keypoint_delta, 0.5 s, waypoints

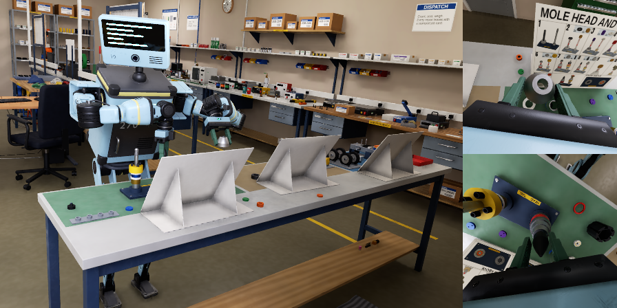R -264 456 1636, 1 100 0, 19 0 98, 36. L -6 376 1650, 31 74 -60, -89 0 -46, 57. Base. Camera 1438, 2 25 97, 100 -9 0

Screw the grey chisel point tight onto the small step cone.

R499500500507500536493500466 L500499500508500505491500496 B500500500
